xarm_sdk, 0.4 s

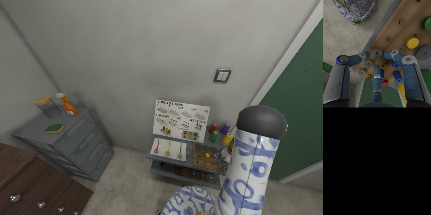R 423 -112 56, -1 0 -100, 98 18 -1, 38, tips 0 -27 146, 24 14 146, -23 13 146. Base. Camera 21 177 784, 73 23 -65, 30 -95 0
arm.set_servo_cartesian([423.4, -111.8, 56.5, -179.5, -0.1, 100.4])
arm.set_gripper_position(227)
arm.move_thumb(0.0, -27.0, 146.2)
arm.move_index(23.6, 13.8, 146.3)
arm.move_middle(-23.1, 13.1, 146.4)
base.move(0.0, 0.0, 0.0)

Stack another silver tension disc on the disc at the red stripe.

arm.set_servo_cartesian([423.3, -111.9, 25.6, -179.5, -0.1, 100.3])
arm.move_thumb(0.0, -26.3, 146.2)
arm.move_index(23.3, 13.7, 146.2)
arm.move_middle(-23.4, 13.1, 146.5)
base.move(0.0, 0.1, 0.0)
